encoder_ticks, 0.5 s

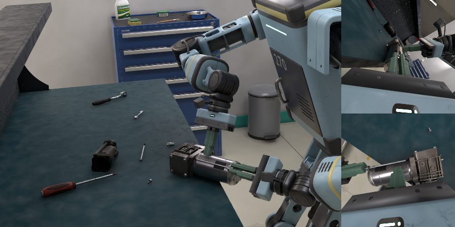R joints 90 10 -98 113 -134 75 62, 373 83 86, 32 30 -90, 71 -70 2, 0. L joints 16 66 -62 119 -122 -36 18, 319 180 68, 70 -71 2, -52 -50 70, 7. Torso joints 468. Base. Camera 655 1385 697, -13 -93 -34, -99 15 -5
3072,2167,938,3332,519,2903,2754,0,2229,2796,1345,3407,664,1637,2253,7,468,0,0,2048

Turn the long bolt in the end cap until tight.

3065,2165,930,3319,517,2897,2750,0,2225,2796,1353,3407,657,1640,2190,22,467,0,0,2048
